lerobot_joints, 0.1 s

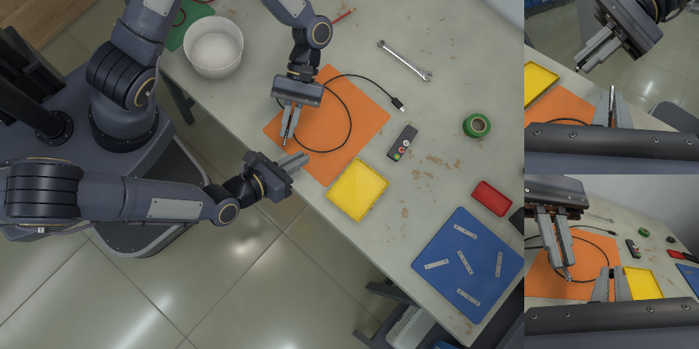R joints -53 72 -10 78 120 35 11, 411 397 909, 11 94 -34, 90 5 43, 7. L joints -74 -36 -122 103 16 62 59, 341 417 894, 51 -69 -51, -80 -59 1, 7. Torso joints 465. Camera 512 182 1760, -15 14 -98, 64 77 2
{"right_j1.pos": -53.4, "right_j2.pos": 72.3, "right_j3.pos": -9.6, "right_j4.pos": 77.5, "right_j5.pos": 119.6, "right_j6.pos": 35.0, "right_j7.pos": 11.3, "right_grip.pos": 6, "left_j1.pos": -73.8, "left_j2.pos": -35.8, "left_j3.pos": -122.3, "left_j4.pos": 103.3, "left_j5.pos": 16.0, "left_j6.pos": 61.6, "left_j7.pos": 59.3, "left_grip.pos": 6, "t1.pos": 465.0}

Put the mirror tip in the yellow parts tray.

{"right_j1.pos": -53.3, "right_j2.pos": 75.0, "right_j3.pos": -9.2, "right_j4.pos": 71.0, "right_j5.pos": 119.0, "right_j6.pos": 28.4, "right_j7.pos": 21.4, "right_grip.pos": 0, "left_j1.pos": -70.6, "left_j2.pos": -34.5, "left_j3.pos": -120.7, "left_j4.pos": 109.4, "left_j5.pos": 20.7, "left_j6.pos": 51.6, "left_j7.pos": 59.0, "left_grip.pos": 0, "t1.pos": 465.5}
